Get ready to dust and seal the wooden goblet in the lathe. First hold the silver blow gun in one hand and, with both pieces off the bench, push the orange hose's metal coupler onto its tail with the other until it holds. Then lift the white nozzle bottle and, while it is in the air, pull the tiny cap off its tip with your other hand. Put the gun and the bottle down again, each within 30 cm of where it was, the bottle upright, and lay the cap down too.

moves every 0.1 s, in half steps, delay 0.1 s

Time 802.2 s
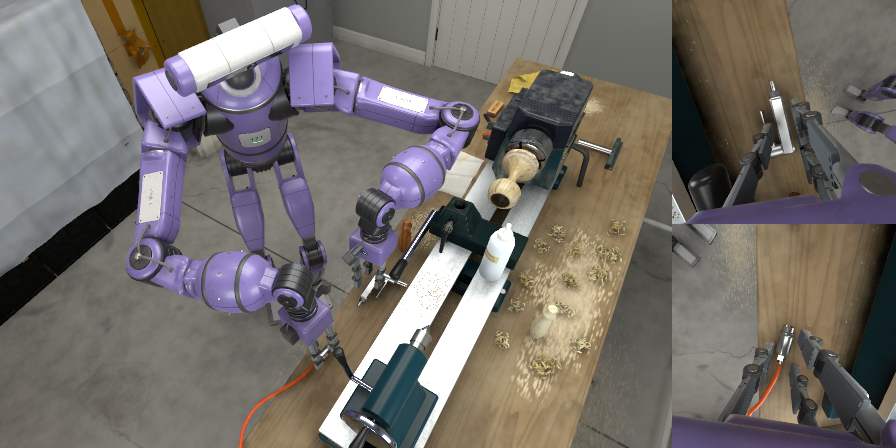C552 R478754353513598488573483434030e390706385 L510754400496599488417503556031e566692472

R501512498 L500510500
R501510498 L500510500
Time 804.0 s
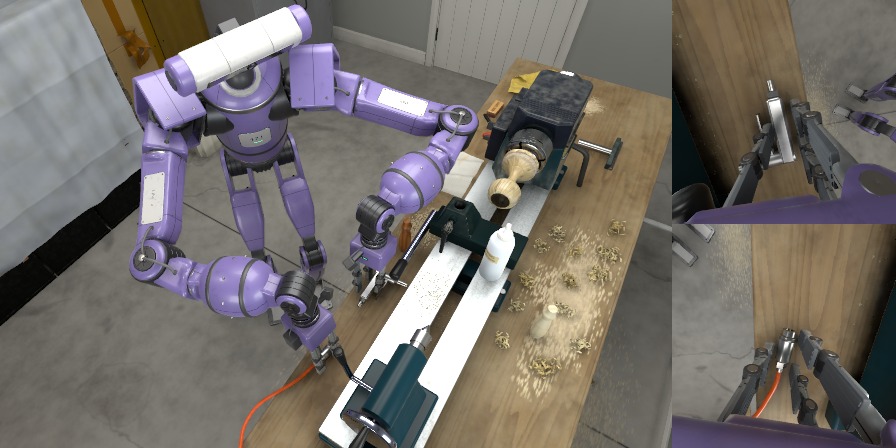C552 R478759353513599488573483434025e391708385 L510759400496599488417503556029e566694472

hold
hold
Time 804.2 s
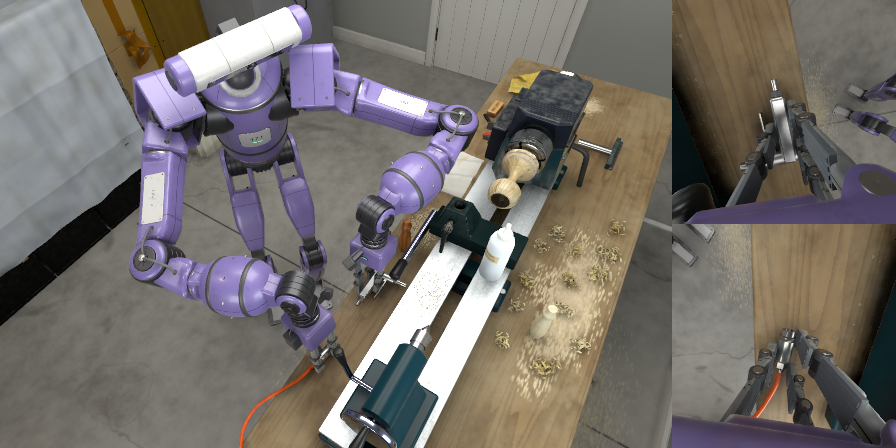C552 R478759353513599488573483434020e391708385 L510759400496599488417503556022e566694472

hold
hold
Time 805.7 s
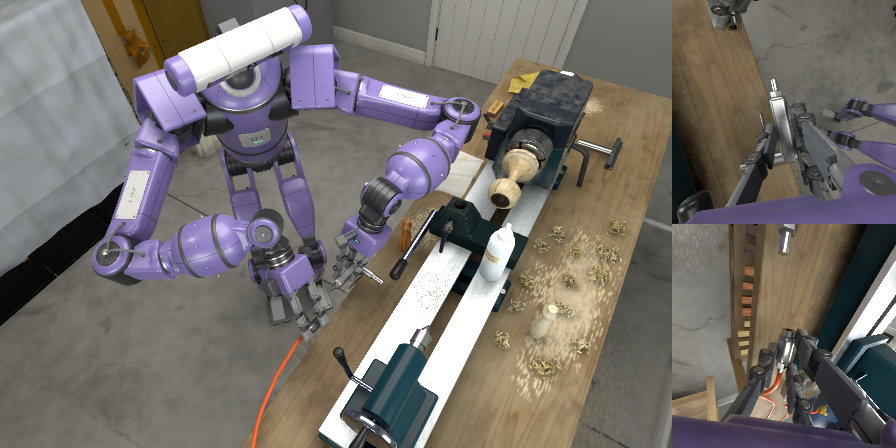C552 R473736364533578447570442459020e369705386 L496743398463592484426482565022e567693476

R512492536482496493500 L499496460497504513500
R516498531490498497500 L495496471497502507500
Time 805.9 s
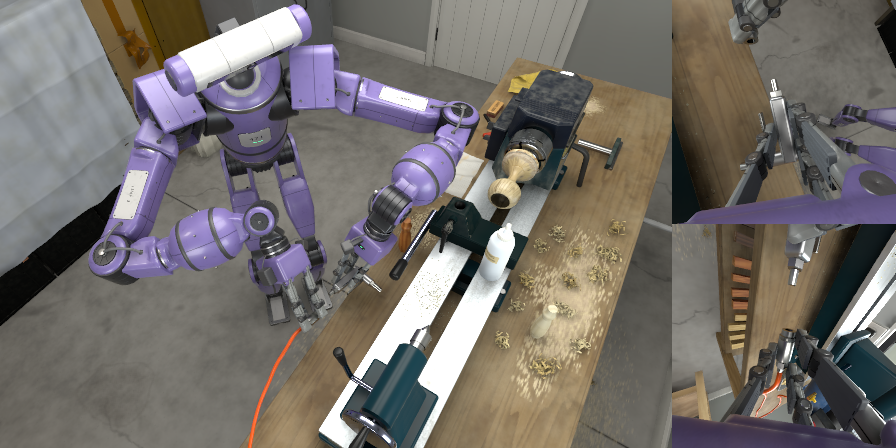C552 R473735367536572441569436465020e370706387 L496743393457589485429477567022e566695474

R514504521 L493494484
hold
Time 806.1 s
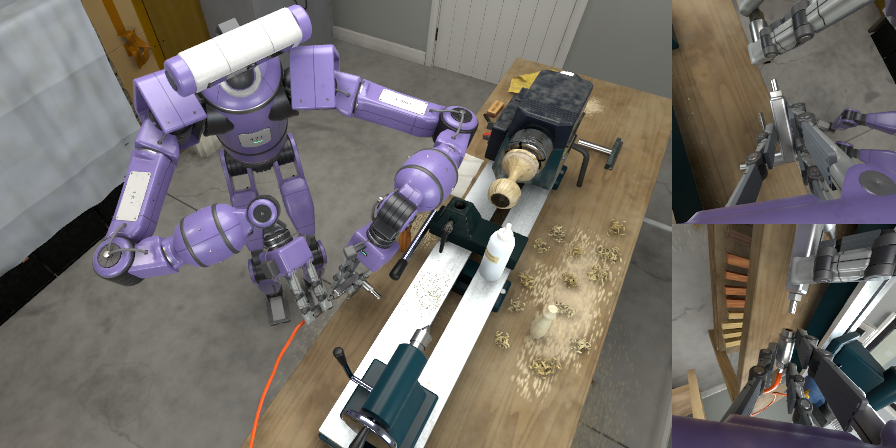C552 R475735370537570439568435467020e372707387 L495742390455588484430476568022e566696472

R503502503
hold
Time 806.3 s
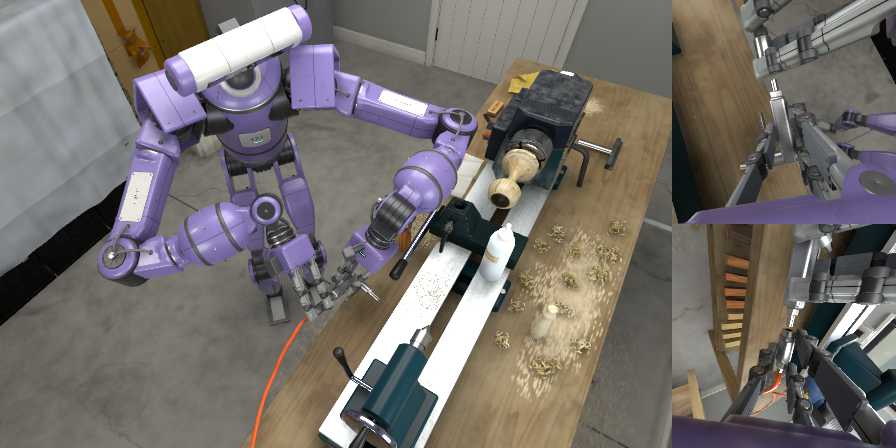C552 R475735371537570439568435467020e373707387 L495742390455588484430477568022e566696472

hold
hold
R501500506
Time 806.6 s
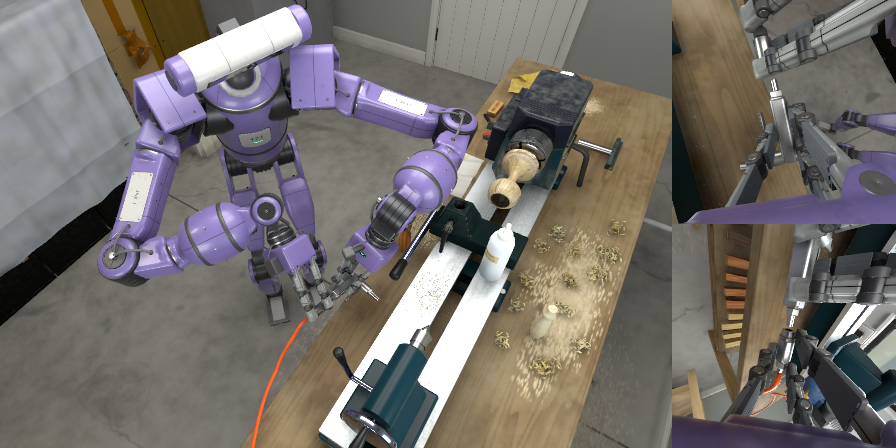C552 R476735371537570439569435467020e373707387 L495742390455588484430477568022e566696472

R503502513
R509504515
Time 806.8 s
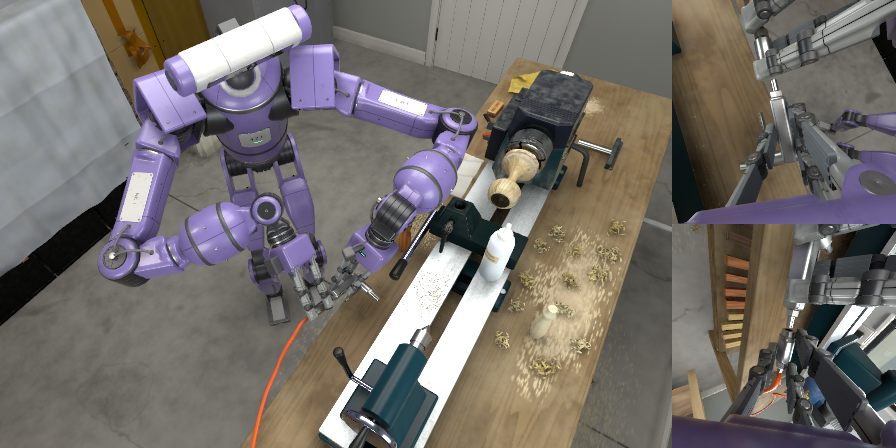C552 R476735372537570439568435467020e373708387 L495742390455588484430477568022e566696472

R511504514500498500500
R511504514
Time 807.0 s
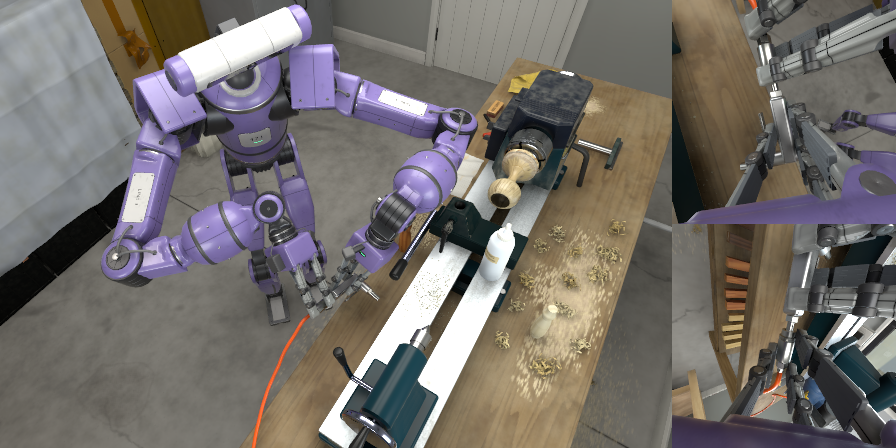C552 R477736374537570439569435467020e375709387 L495742390455588484430477568022e566696472

R511504514
R511506514
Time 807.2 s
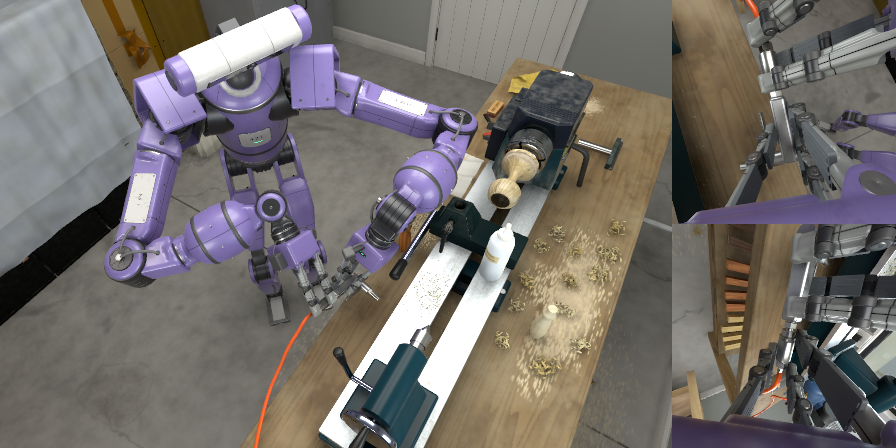C552 R478736375538570439569435468020e376709387 L495742390455588484430477568022e566696472

R515506517
R516508521
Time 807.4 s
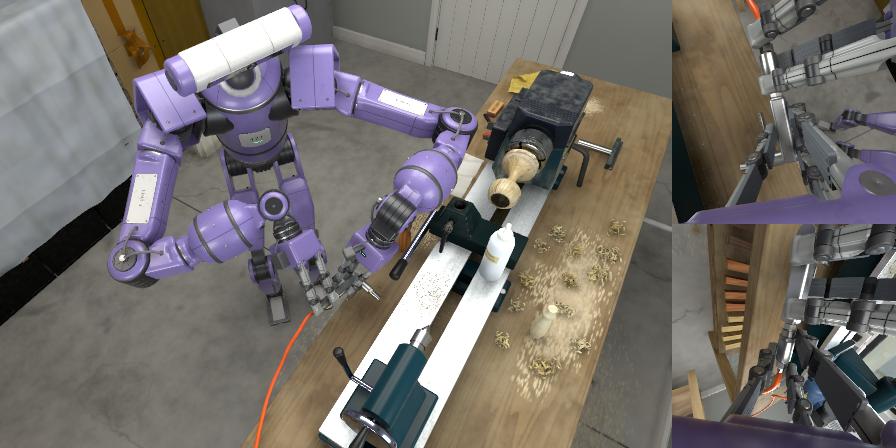C552 R479737376537570438569435468020e377710387 L495743391456588485430477568022e566696472

R518508525
R520508526
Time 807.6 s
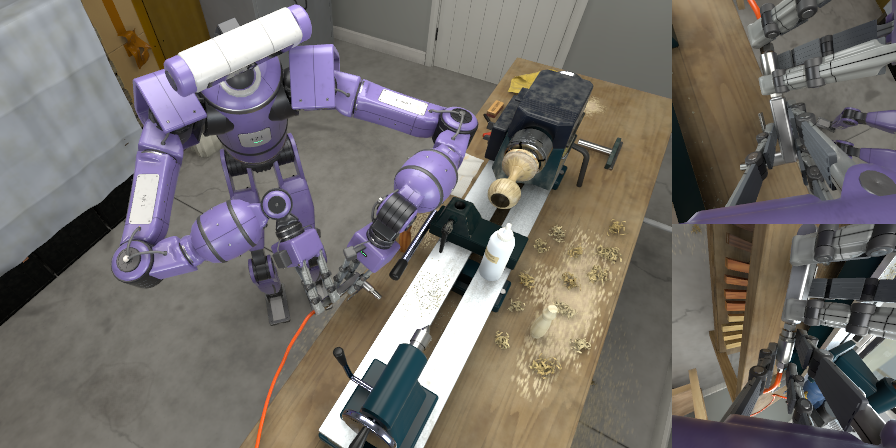C552 R479737377536569437569435467020e379710387 L496743391456589485430477567022e566696472

R521508528
hold
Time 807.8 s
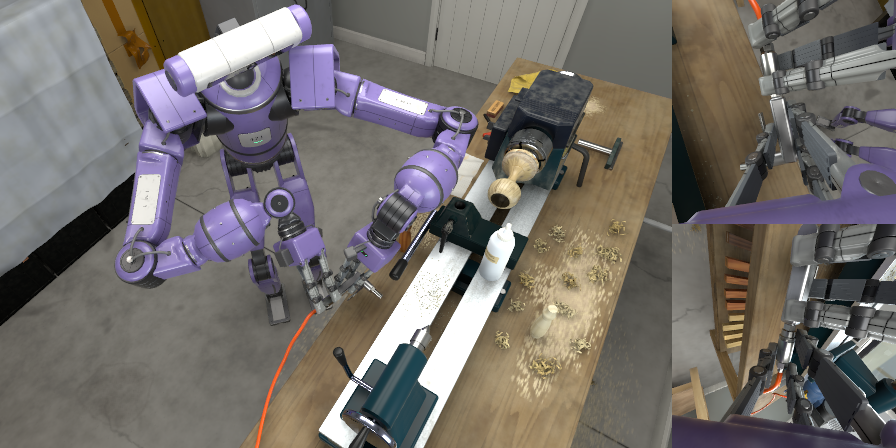C552 R480738377535569436569435467020e381711387 L497743392457589486430476567022e566696473

R517506524
hold
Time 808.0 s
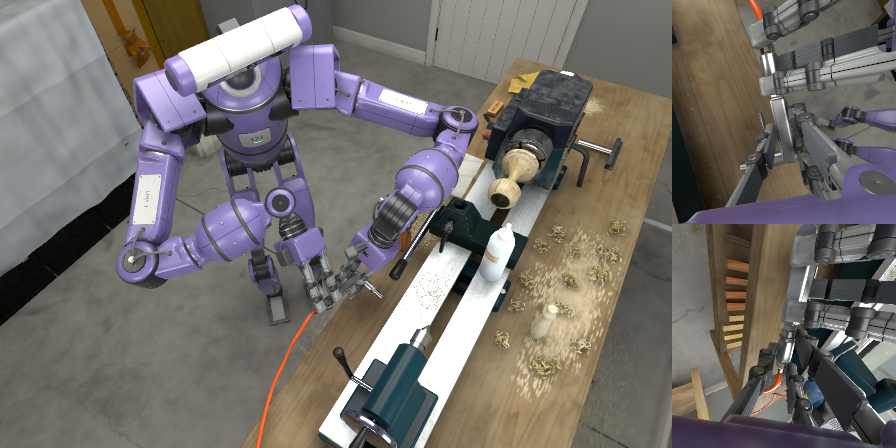C552 R480738377535569437568435467020e381711387 L497743392456589486430476567022e566696473

hold
R510502516
R504498508
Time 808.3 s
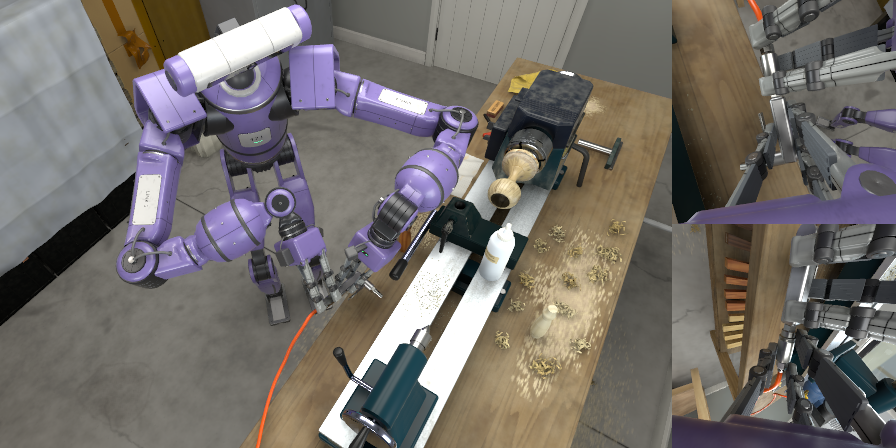C552 R480738377535569437568435467020e381711387 L497743392456589486430476567022e566696473

R496496499
R491494492
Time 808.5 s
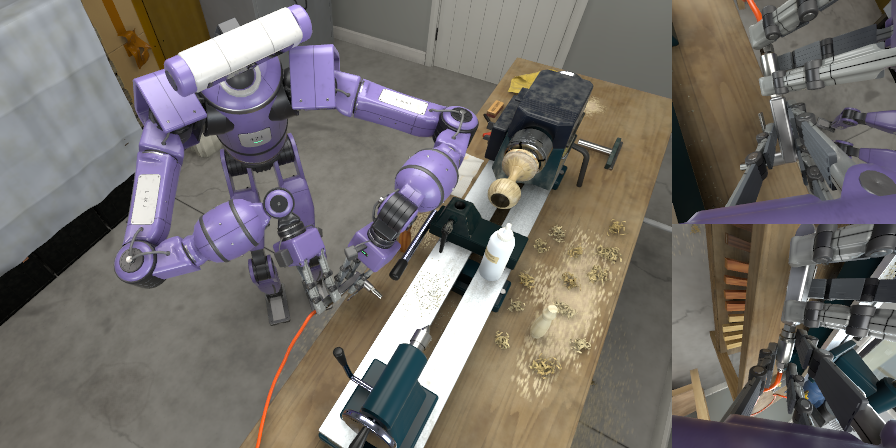C552 R479737377536569438568435467020e379710387 L496743391456588485430476567022e566696473

R489492488
R487492487
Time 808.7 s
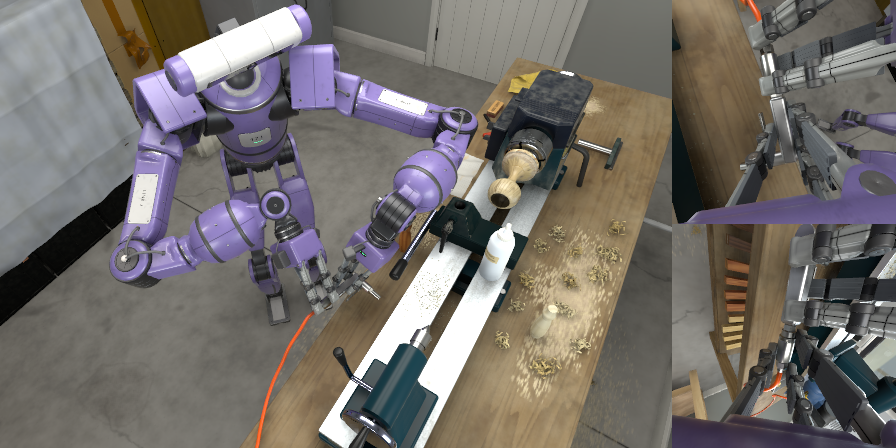C552 R478737375537570439569435467020e377709386 L495742390456588484429477567022e566696472

R489494488
hold
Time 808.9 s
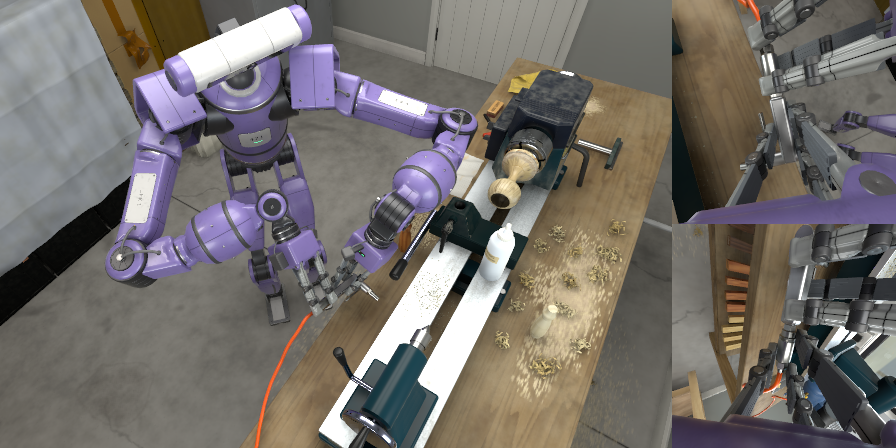C552 R478736375537571440569435467020e376708386 L494742389455588483430477567022e565696472

hold
hold
